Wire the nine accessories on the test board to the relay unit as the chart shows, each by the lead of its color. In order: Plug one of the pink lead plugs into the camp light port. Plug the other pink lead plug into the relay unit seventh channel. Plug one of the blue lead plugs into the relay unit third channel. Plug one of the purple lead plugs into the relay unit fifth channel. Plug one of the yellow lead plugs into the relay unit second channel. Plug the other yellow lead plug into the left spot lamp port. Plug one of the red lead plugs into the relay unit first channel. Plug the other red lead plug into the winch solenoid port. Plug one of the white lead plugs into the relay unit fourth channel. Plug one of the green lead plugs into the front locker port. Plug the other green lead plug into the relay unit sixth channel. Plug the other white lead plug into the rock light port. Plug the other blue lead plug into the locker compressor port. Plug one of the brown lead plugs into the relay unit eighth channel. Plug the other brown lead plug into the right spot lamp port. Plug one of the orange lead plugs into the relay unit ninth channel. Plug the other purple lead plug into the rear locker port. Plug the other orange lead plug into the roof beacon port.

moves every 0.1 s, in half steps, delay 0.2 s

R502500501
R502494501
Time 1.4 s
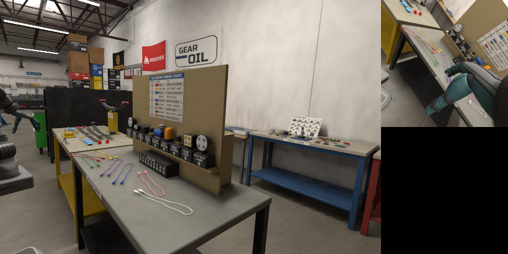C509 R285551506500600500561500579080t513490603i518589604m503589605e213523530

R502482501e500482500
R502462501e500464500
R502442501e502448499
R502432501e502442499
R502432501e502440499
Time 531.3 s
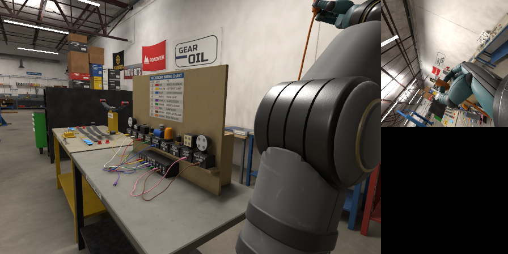C509 R566445371425459552557500582003t515527590i516547591m506538553e526505293

B504583444
B504583443
B505583443
B505582444
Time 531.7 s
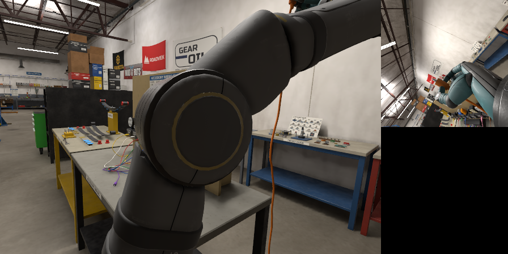C509 R549445363434459563569500572003t515527590i516547591m506538553e496505292

B504581445
B504580445
B504579446
B504578447
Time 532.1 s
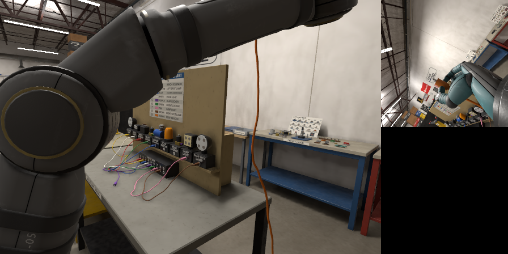C509 R530445358445459573580500561003t515527590i516547591m506538553e467505296

B503576448
B503575449
B503573450
B503571452
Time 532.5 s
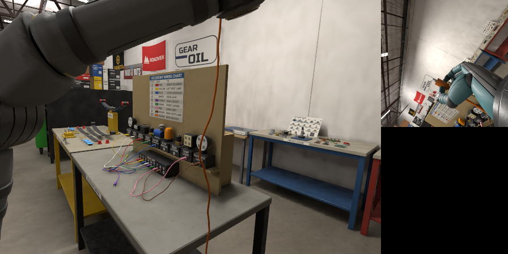C509 R511445356456459580588500548003t515527590i516547591m506538553e440505303

B503568454
B503566455
B503563456
B502561458
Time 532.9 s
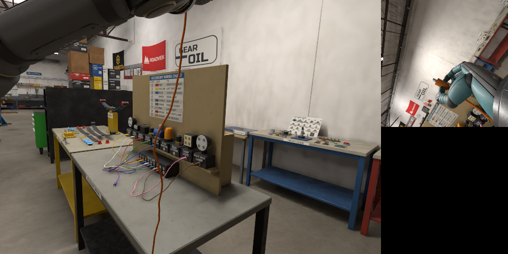C509 R494445356467459585593500536003t515527590i516547591m506538553e417505314

B502558461
B502555463
B502551465
B501548467
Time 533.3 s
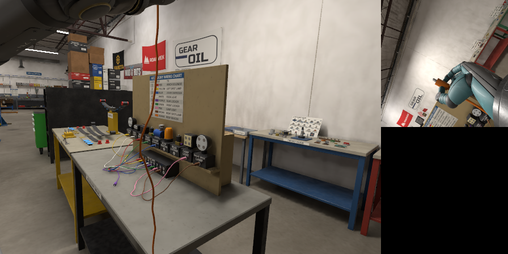C509 R480445358478459589597500524003t515527590i516547591m506538553e398505325

B501545470
B501541472
B501537475
B501533477
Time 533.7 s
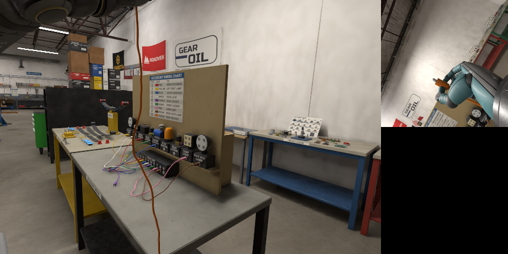C509 R469445361486459590599500515003t515527590i516547591m506538553e384505336

B501530480
B501526482
B500522485
B500518488
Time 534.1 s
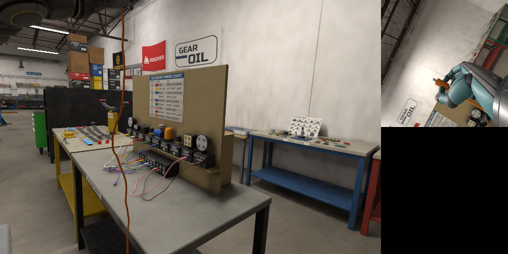C509 R461445364493459591600500508003t515527590i516547591m506538553e374505346

B500514491
B500510493
hold
B501504499
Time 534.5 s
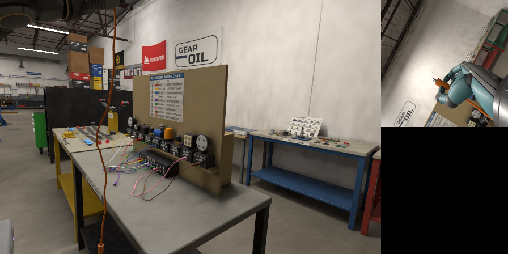C509 R457445365495459591600500505003t515527590i516547591m506538553e370505349

B507508500
B515518501
B524529502
B532538502
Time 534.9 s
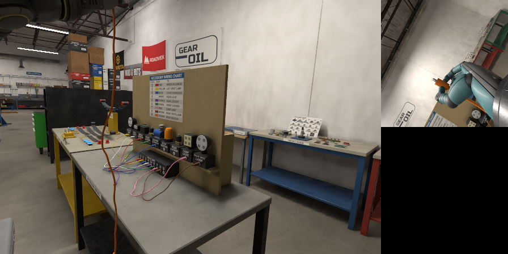C509 R456445366496459591600500504003t515527590i516547591m506538553e369505351

B538545502
B541549503
B543552504
B543552503
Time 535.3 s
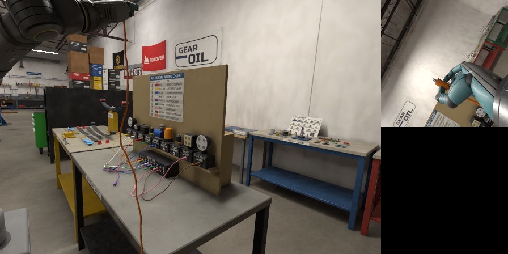C509 R457445385495459591600500505003t515527590i516547591m506538553e370505370

B541550503
B537545503
B532538502
B525530501
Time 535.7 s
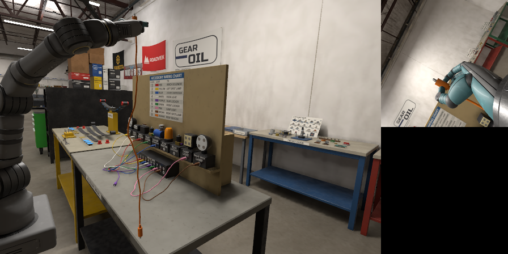C509 R456445414495459591600500506003t515527590i516547591m506538553e369505396

B516520501
Ri503486491
hold
hold
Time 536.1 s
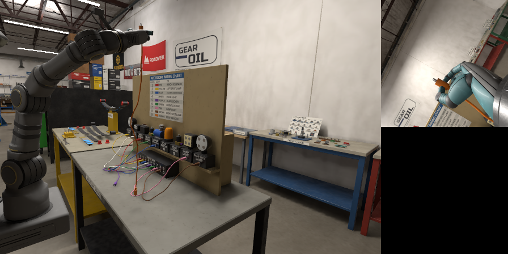C509 R456445432494459591600500506003t515527590i516547591m506538553e369505414

hold
hold
hold
hold
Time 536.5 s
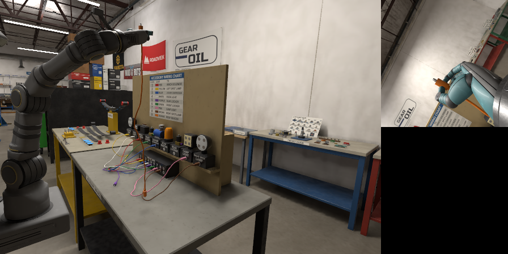C509 R456445431494459591600500506003t515527590i515547591m506538553e369505414

hold
hold
hold
hold
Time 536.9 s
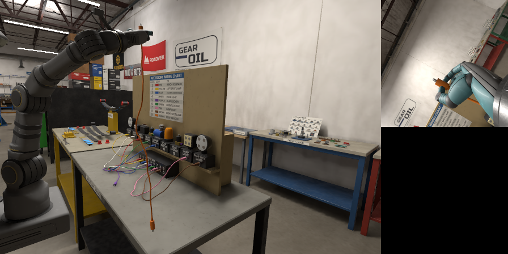C509 R456445431494459591600500506003t515527590i515547591m506538553e369505413

hold
hold
hold
hold
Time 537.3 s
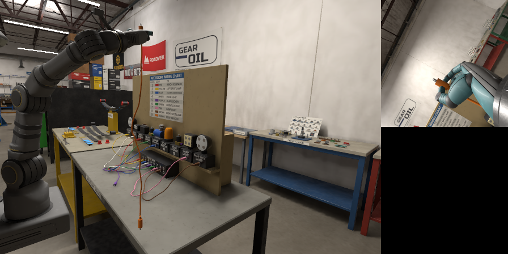C509 R456445431494459591600500506003t515527590i515547591m506538553e369505413

hold
hold
hold
hold
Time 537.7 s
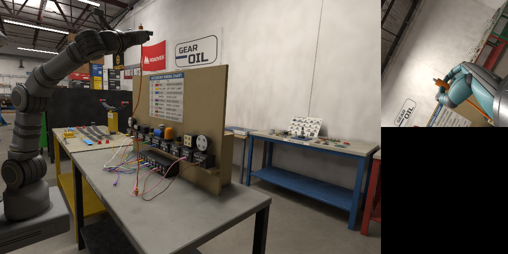C509 R456445431494459591600500506003t515527590i515547591m506538553e369505413

hold
hold
hold
hold
